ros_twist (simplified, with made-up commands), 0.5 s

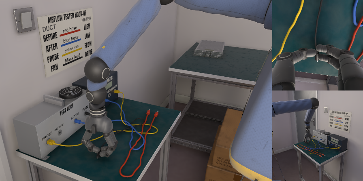R 658 158 20, -4 2 -100, -91 -42 3, 2, tips 0 -16 158, 15 5 160, -15 13 160. Camera 16 696 685, 59 -69 -42, -76 -65 1

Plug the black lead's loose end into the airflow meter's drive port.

twist: {linear: {x: 0.073, y: -0.090, z: 0.151}, angular: {x: -0.02, y: 0.01, z: -0.96}}
gripper: {position: 0.000}
thumb: {thumb_x: 0.000, thumb_y: 0.008, thumb_z: -0.004}
index: {index_x: 0.000, index_y: -0.004, index_z: -0.003}
middle: {middle_x: 0.000, middle_y: -0.008, middle_z: -0.003}
